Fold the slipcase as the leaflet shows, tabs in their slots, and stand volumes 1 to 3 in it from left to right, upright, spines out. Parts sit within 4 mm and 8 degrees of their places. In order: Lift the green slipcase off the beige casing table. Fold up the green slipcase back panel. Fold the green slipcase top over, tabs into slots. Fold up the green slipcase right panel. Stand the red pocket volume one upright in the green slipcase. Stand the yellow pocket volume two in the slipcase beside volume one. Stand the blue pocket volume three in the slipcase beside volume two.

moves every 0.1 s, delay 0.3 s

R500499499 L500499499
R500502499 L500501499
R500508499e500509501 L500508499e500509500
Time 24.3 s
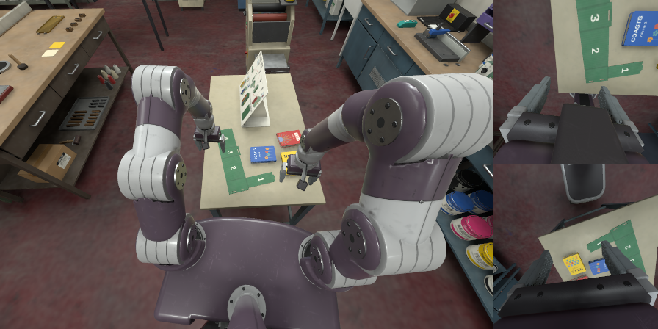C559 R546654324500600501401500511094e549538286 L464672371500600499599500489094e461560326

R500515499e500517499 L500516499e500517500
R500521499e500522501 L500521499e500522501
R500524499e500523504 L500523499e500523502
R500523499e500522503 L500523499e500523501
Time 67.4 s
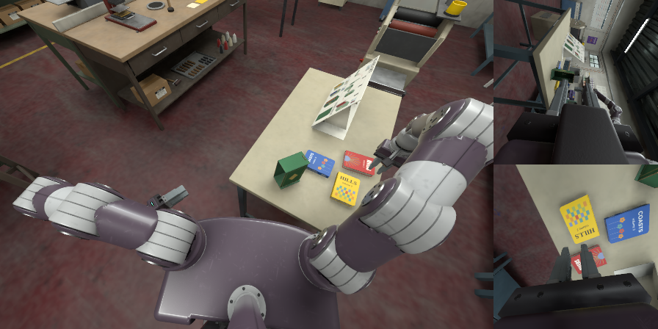C559 R626658338500600500423500564022e588558298 L441672323578500562500400501031e385604288

hold
hold
hold
hold
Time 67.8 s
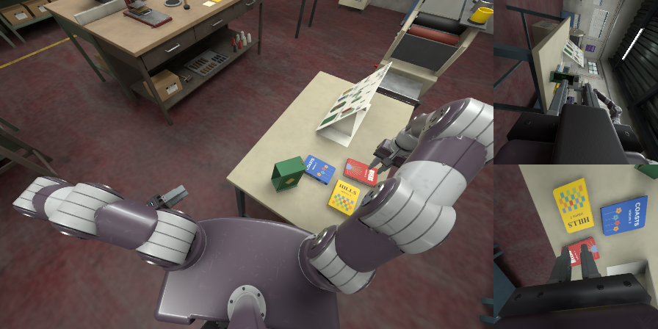C559 R625658338500600500423500563022e587558298 L440672323578500562500400501031e384604288

hold
hold
hold
R504508504501500499540 L506507503500503500500
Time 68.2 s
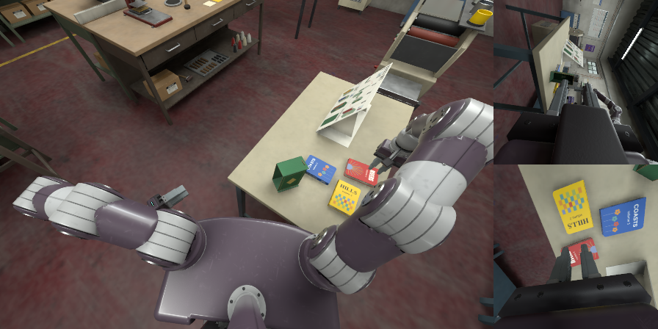C559 R626658338500600500423500563022e589558298 L441672323578500562500400501031e386604288

R510519509502500499540 L515516508500506500500
R515530516502500499540 L524526512500510500500
R519538521503500498536 L531533514500512500500
R522544524504500497500 L536538515500514500500
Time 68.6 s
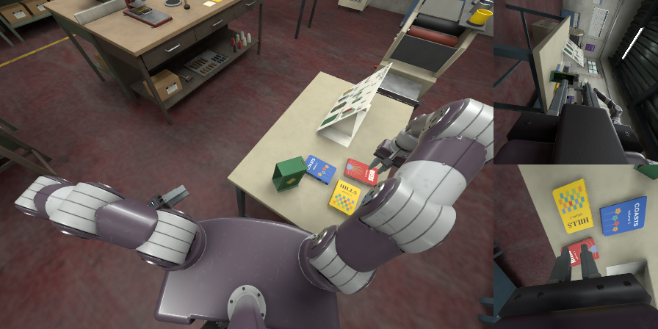C559 R627659339501600501423500564027e590559299 L442673324579500561500400500031e387605290

R523546524504500496500 L539540513500515501500
R522545523504500496500 L540539509500514501500
R520541521505500497500 L537535505500512501500
R515531515504500498500 L529527502500509501500
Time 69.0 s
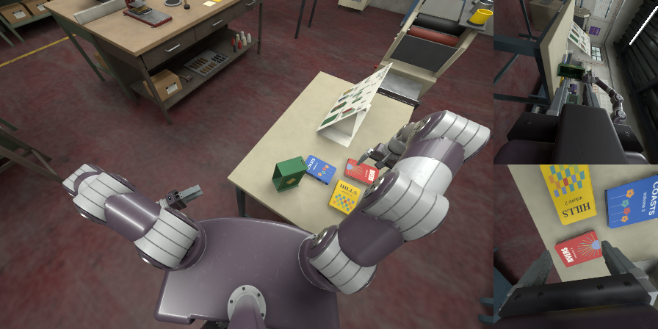C559 R635675348503600504423500563094e597573306 L455687329589499545499400500031e395620307

R510521510503500498500 L521519500500507501500
R506510506 L511510499
R502503502
R501500500
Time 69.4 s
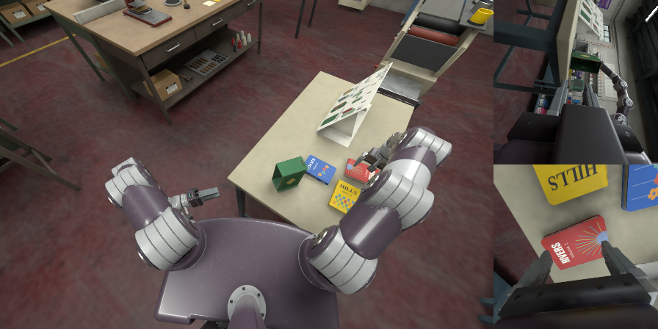C559 R643693356506599508423500563094e602592311 L470703332596499527500400500031e409634320

hold
L500499500500500500500
hold
hold
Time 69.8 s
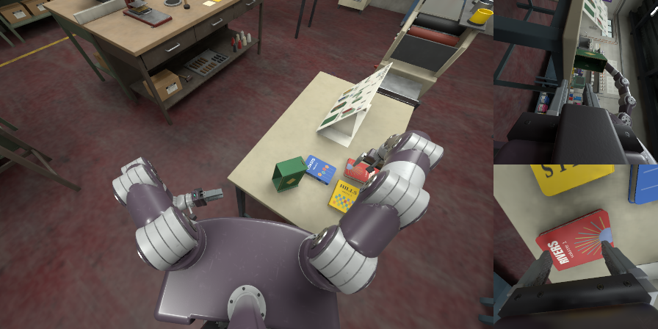C559 R645696358508599510423500563094e603596312 L473705332597500524500400500031e412637322

hold
R499498499
R498498499
hold
